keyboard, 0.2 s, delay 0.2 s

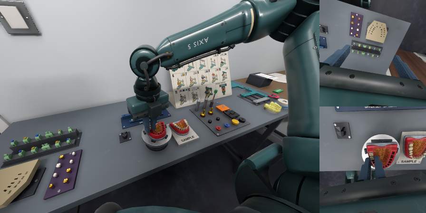R -32 262 252, 0 100 0, 83 0 55, 11. L -384 89 131, 0 100 0, -92 0 -39, 110. Base. Head -23 35. Camera 346, 0 57 82, 100 0 0

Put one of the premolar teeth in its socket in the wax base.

R> r8 w1 q1 z13
